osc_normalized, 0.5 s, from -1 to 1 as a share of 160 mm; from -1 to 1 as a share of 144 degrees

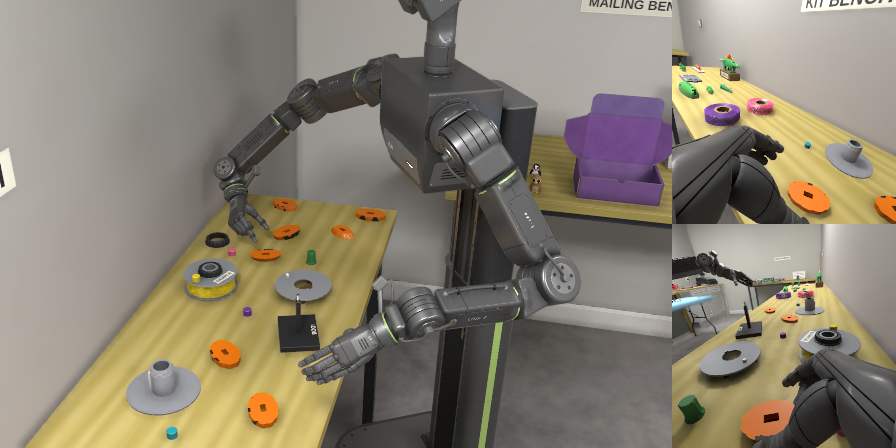R 385 -310 63, -56 44 -70, 61 79 1, 43, tips 13 1 105, 13 77 107, 5 36 62, -9 34 55, -18 33 50. L 405 353 158, 43 -64 -64, -83 -56 0, 81, tips 13 10 103, 18 -89 104, 3 -90 105, -11 -90 102, -24 -88 86. Base. Camera 720 1414 1000, -27 -85 -46, -96 29 2

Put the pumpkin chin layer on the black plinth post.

[-0.025, 0.066, -0.090, -0.012, -0.018, 0.000, 0.55, 0.005, 0.098, -0.017, 0.006, -0.112, -0.010, 0.000, 0.006, -0.018, 0.000, 0.004, -0.013, -0.002, 0.000, -0.012, 0.000, 0.000, 0.000, 0.000, 0.000, 0.000, -1.00, 0.000, 0.000, 0.000, 0.000, 0.000, 0.000, 0.000, 0.000, 0.000, 0.000, 0.000, 0.000, 0.000, 0.000, 0.000, 0.000, 0.000, 0.000]
